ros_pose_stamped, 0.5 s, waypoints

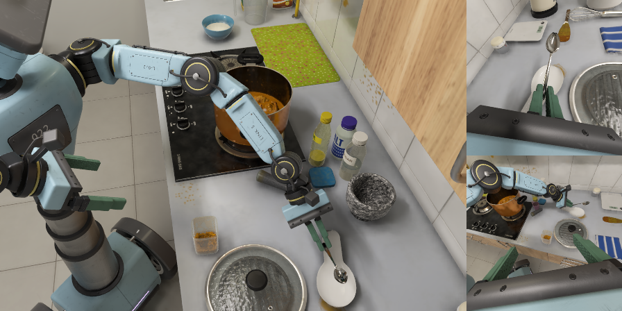R 380 -49 387, 33 68 -65, 93 -36 9, 110. L 742 232 98, 71 -29 -64, -61 -71 -35, 8. Camera 829 -299 976, -37 55 -75, 84 55 0
right_pose: {position: {x: 0.3805, y: -0.0495, z: 0.3875}, orientation: {x: -0.739, y: -0.529, z: -0.366, w: 0.201}}
right_gripper: {position: 0.1100}
left_pose: {position: {x: 0.7421, y: 0.2316, z: 0.0985}, orientation: {x: -0.821, y: 0.379, z: -0.426, w: 0.019}}
left_gripper: {position: 0.0081}

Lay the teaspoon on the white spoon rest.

right_pose: {position: {x: 0.3802, y: -0.0494, z: 0.3878}, orientation: {x: -0.739, y: -0.529, z: -0.366, w: 0.202}}
left_pose: {position: {x: 0.7316, y: 0.2723, z: 0.0671}, orientation: {x: -0.821, y: 0.461, z: -0.315, w: 0.122}}
left_gripper: {position: 0.0000}
